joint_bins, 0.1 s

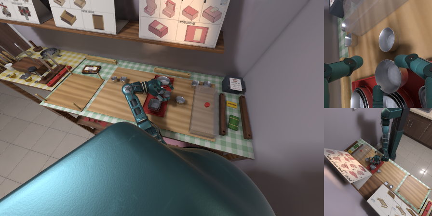R joints -76 31 84 -94 -98 -115, 396 360 118, 71 -30 -64, -59 24 -77, 57, tips 0 -35 153, 33 19 153, -33 19 153. Torso joints 532. Base. Head 49 59. Camera 75 51 651, 34 39 -85, 75 -66 0

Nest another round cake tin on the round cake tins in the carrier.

126 141 105 129 126 138 73 128 128 128 128 128 128 128 128 128 128 128 128 128 128 128
